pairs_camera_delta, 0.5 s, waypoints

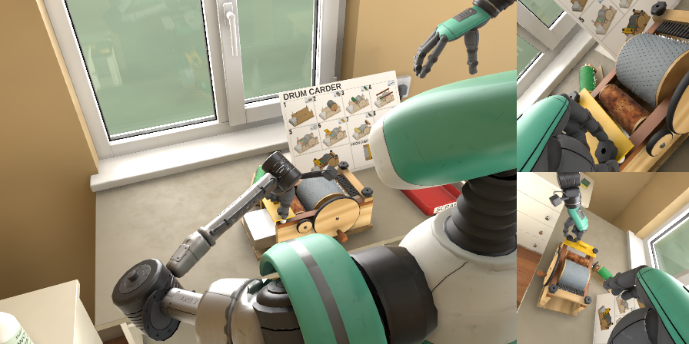R 431 -231 907, 4 81 59, -100 6 0, 96, tips 15 -12 123, 21 106 124, 4 106 125, -13 107 122, -28 104 102. L 63 92 982, 4 80 59, 6 59 -80, 11, tips 15 -30 124, 15 -67 125, 7 -44 67, -10 -40 60, -21 -39 54. Base. Camera 1655, -5 -80 -59

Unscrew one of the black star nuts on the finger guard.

R: position x=+0 y=+0 z=+0 thumb thumb_x=+0 thumb_y=+0 thumb_z=+0 | L: position x=+0 y=-3 z=-3 grip=-11 thumb thumb_x=+1 thumb_y=-12 thumb_z=-3 index index_x=+1 index_y=+10 index_z=-2 middle middle_x=+0 middle_y=-1 middle_z=-4 ring ring_x=+0 ring_y=-2 ring_z=-3 little little_x=+0 little_y=-1 little_z=-2 | base forward=+0 left=+0 turn_left=+0.0
